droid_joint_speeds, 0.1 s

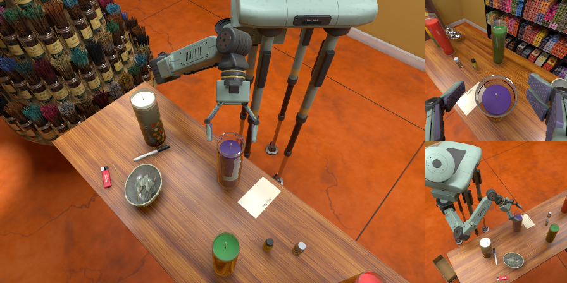R joints -41 103 -49 97 -112 95 45, 253 604 236, 3 78 -62, 100 -4 0, 102. Torso joints 619. Camera 298 1026 840, 1 -57 -82, -100 0 -1

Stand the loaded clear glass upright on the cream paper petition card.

[0.08, -0.34, -0.18, 0.34, -0.24, -0.11, 0.12, 0.15, -0.006]
